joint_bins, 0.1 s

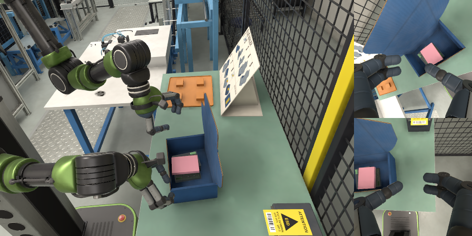R joints 16 -8 113 48 -87 65, 519 -239 220, 57 1 -82, 2 -100 0, 34, tips 0 -26 130, 12 25 131, -12 25 131. L joints -34 15 104 12 -106 77, 539 -40 289, 55 17 -82, -57 -64 -52, 40, tips 0 29 130, 12 -28 130, -12 -27 130. Torso joints 808. Base. Camera 581 -629 788, -4 77 -64, 99 -3 -10

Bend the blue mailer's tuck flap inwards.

119 128 116 130 146 120 69 128 128 128 128 128 128 128 128 128 131 130 126 123 126 111 80 128 128 128 128 128 128 128 128 128 128 128 128 128
